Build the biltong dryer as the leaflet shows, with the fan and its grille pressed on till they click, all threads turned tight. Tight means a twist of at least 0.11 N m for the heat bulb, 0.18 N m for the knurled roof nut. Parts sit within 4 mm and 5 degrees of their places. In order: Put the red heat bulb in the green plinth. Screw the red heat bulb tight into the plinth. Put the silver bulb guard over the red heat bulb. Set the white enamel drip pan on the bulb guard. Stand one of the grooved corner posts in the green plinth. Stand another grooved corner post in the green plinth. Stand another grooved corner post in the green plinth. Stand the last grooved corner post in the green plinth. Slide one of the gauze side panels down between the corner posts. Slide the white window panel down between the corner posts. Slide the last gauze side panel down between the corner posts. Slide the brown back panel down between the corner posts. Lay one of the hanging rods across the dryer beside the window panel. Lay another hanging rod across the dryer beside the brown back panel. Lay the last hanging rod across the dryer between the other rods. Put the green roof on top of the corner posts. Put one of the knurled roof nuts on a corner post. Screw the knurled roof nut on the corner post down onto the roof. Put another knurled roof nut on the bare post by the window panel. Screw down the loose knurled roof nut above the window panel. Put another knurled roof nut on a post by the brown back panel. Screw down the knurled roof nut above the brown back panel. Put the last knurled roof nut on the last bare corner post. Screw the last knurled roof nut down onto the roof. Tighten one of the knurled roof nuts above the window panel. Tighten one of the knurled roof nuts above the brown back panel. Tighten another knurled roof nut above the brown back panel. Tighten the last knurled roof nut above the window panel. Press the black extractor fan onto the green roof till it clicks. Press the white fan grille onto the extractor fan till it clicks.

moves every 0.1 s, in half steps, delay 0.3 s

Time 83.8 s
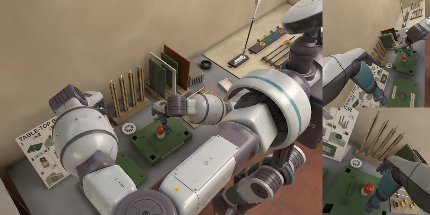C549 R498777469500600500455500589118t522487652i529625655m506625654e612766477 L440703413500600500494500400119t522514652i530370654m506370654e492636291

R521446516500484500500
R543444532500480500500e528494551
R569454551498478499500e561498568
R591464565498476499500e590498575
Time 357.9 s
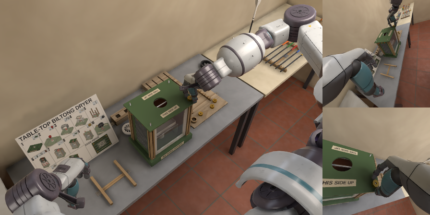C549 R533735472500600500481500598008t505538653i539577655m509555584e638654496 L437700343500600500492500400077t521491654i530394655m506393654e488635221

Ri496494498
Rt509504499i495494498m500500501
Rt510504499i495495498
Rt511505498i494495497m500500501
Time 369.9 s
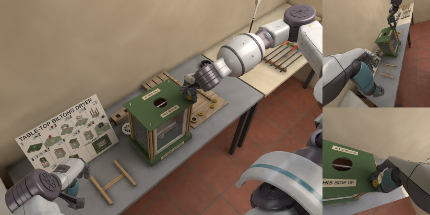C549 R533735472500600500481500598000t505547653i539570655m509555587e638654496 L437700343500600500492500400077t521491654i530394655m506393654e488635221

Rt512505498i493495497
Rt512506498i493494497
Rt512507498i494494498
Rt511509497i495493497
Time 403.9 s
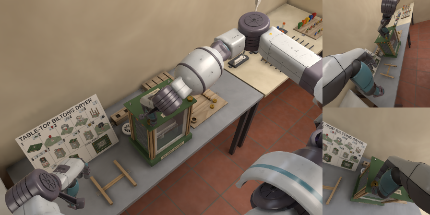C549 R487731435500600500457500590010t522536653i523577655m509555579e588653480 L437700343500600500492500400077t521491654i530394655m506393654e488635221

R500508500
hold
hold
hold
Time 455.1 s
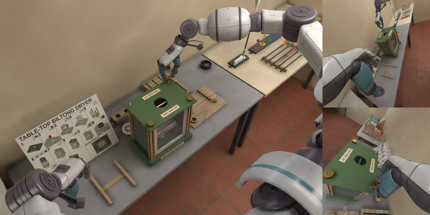C549 R507729502500600500410500457010t521535653i524576655m509556578e638654496 L437700343500600500492500400077t521491654i530394655m506393654e488635221

R499502502
R499506502
R499510502
R500512500
R500512500
R501510498
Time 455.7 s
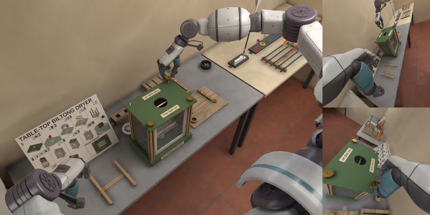C549 R507729503500600500410500457010t522535653i524576655m509556578e638655496 L437700343500600500492500400077t521491654i530394655m506393654e488635221

R500510500
R500510500
R500510500
hold
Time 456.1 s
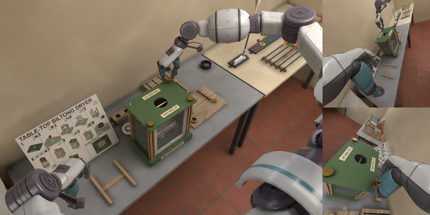C549 R507732503500600500410500457010t522535653i524576655m509556578e638656496 L437700343500600500492500400077t521491654i530394655m506393654e488635221

hold
hold
hold
R500498500
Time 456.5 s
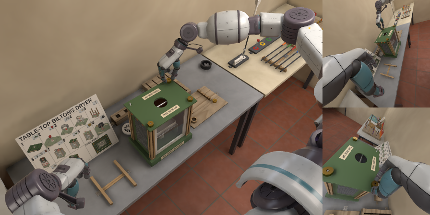C549 R507734503500600500410500457011t522535653i524576655m509556578e638657496 L437700343500600500492500400077t521491654i530394655m506393654e488635221

hold
R500500500
R500502500
R500504500
R500506500
R500508500
R500506500501504498500
R500506500501528498500
R500506500502556499500
R502504501502572501500
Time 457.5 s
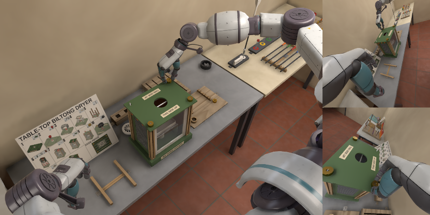C549 R507734503499600500410500457010t522535653i524576655m509556578e638658496 L437700343500600500492500400077t521491654i530394655m506393654e488635221

R504502501502570501500
R502502501499546502500
R500502500500520500500
R499504502
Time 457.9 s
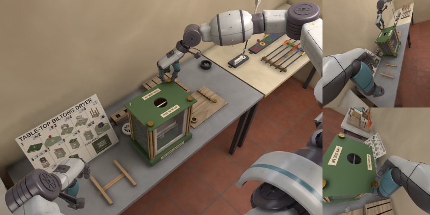C549 R507734503501600501401501487010t521535653i524576655m509556578e641650496 L437700343500600500492500400077t521491654i530394655m506393654e488635221

hold
hold
Rt501504499i501496499m500500501
Rt500496500i500504500m500500503
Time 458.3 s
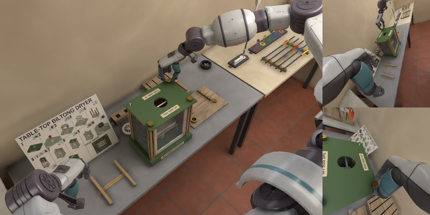C549 R507734503501600500400501507010t521535653i524576655m509556578e641644496 L437700343500600500492500400077t521491654i530394655m506393654e488635221

Rt498496500i502504500m500500504
Rt492498500i507502500
Rt486503500i513497500m500500503
Rt484508500i515493500
Rt489509500i510491500m500500502
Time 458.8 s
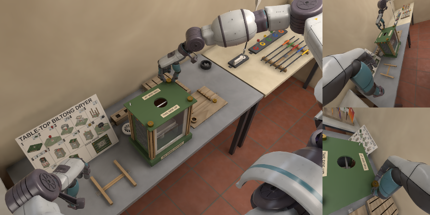C549 R507734503501600500400501507014t521533653i524579655m509556581e641644496 L437700343500600500492500400077t521491654i530394655m506393654e488635221

Rt498510500i503491499
Rt506510500i496490498m500500502
Rt509510499i494490497
Rt509505500i495493498
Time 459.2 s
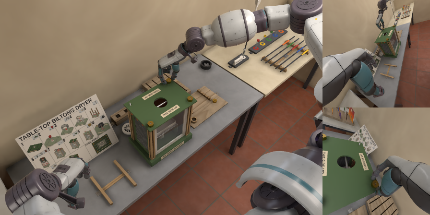C549 R507734503501600500400501507006t504538653i541573655m509556584e641644496 L437700343500600500492500400077t521491654i530394655m506393654e488635221

Ri495494498
Rt509504499i494494497
Rt510504498i493495497
Rt511505498i493495497
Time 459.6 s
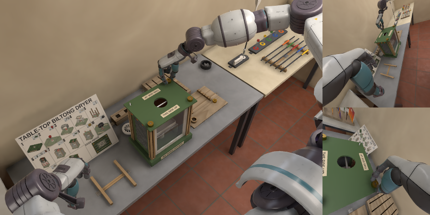C549 R507734503501600500400501507000t506544653i539569655m509556586e641644496 L437700343500600500492500400077t521491654i530394655m506393654e488635221

Rt512506498i493494497m500500501
Rt512507498i494493497
Rt511509497i495492497
Rt509510497
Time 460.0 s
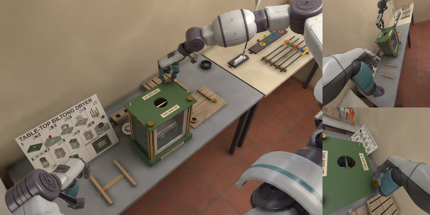C549 R507734503501600500400501507005t511539653i533573655m509556586e641644496 L437700343500600500492500400077t521491654i530394655m506393654e488635221

Rt503499500i497502500
Rt501497500i499505500
Rt500496500i500505500
Rt495498500i505503500
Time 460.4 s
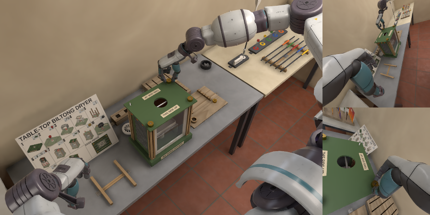C549 R507734503500600500400500507010t520535653i525575655m509556587e641644496 L437700343500600500492500400077t521491654i530394655m506393654e488635221

Rt489502500i511498500
Rt484507500i515493500
Rt486510500i513491500
Rt494510499i505491499
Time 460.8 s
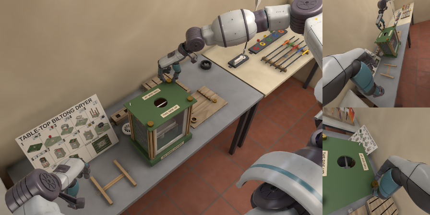C549 R507734503500600500400500507016t519531653i525580655m509556587e641644496 L437700343500600500492500400077t521491654i530394655m506393654e488635221

Rt503510499i498491498
Rt509510499i494490498
Rt510505500
Ri495493498
